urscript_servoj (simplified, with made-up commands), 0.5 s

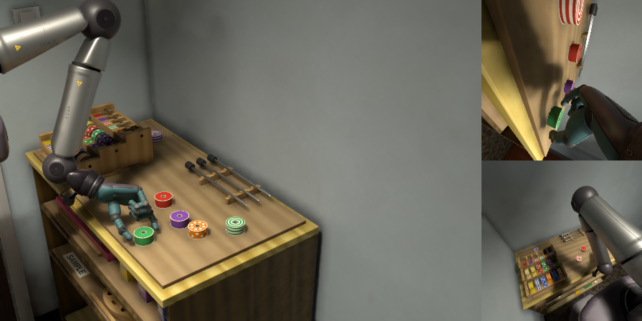R joints 2 80 -13 126 26 -76 -44, 363 -223 34, 3 -82 -57, 99 9 -7, 38, tips 15 11 125, 15 83 126, 7 44 74, -10 40 66, -22 39 59. Torso joints 720. Base. Camera -114 -1224 784, 54 70 -46, 79 -61 0
servoj([0.0399, 1.4040, -0.2294, 2.2014, 0.4553, -1.3179, -0.7653])
rq_move(155)
set_thumb([0.015, 0.011, 0.125])
set_index([0.015, 0.083, 0.126])
set_middle([0.007, 0.044, 0.074])
set_ring([-0.010, 0.040, 0.066])
set_little([-0.022, 0.039, 0.059])
set_torso([0.720])
set_base([0.000, 0.000, 0.0000])

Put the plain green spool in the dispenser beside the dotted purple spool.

servoj([0.0413, 1.4289, -0.2245, 2.1833, 0.4603, -1.3233, -0.7632])
rq_move(182)
set_thumb([0.015, 0.017, 0.125])
set_index([0.015, 0.074, 0.126])
set_little([-0.021, 0.039, 0.059])
